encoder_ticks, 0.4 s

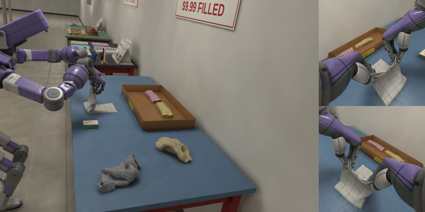R joints 102 29 -53 98 60 -83 43, 585 -27 143, -12 21 -97, 95 31 -5, 0, tips 14 36 126, 22 49 125, 3 52 126, -12 47 121. L joints 113 42 -69 102 69 -72 50, 582 74 144, -9 -22 -97, -97 24 4, 0, tips 18 -38 126, 25 -51 126, 4 -46 125, -12 -46 122. Torso joints 331. Base. Camera 410 -1549 694, 35 86 -37, 94 -33 12
3207,2375,1441,3159,2732,1105,2541,0,14,36,126,22,49,125,3,52,126,-12,47,121,3330,2520,1261,3210,2833,1231,2616,0,18,-38,126,25,-51,126,4,-46,125,-12,-46,122,331,0,0,2048

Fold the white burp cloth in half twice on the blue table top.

3198,2345,1430,3072,2723,1144,2490,0,16,52,121,21,43,122,4,48,124,-12,47,121,3308,2491,1254,3126,2835,1263,2560,0,17,-60,118,20,-37,121,4,-42,123,-12,-47,122,331,0,0,2048
